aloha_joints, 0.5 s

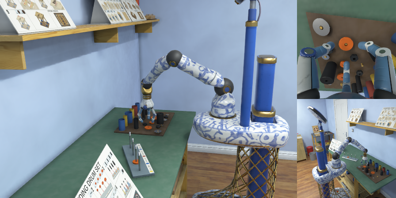R joints -21 54 -43 96 46 50 -18, 551 -75 80, 0 1 -100, 92 -40 -1, 66, tips 0 -41 147, 35 20 147, -35 20 147. Torso joints 532. Base. Camera 43 1728 772, 26 -93 -28, -97 -26 -3
[-0.367, 0.936, -0.754, 1.670, 0.807, 0.879, -0.322, 0.46, 0.000, -0.041, 0.147, 0.035, 0.020, 0.147, -0.035, 0.020, 0.147, 0.532, 0.000, 0.000, 0.000]

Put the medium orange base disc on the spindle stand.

[-0.356, 0.946, -0.744, 1.668, 0.814, 0.864, -0.332, 0.46, 0.000, -0.041, 0.147, 0.035, 0.020, 0.147, -0.036, 0.021, 0.147, 0.533, 0.000, 0.000, 0.000]
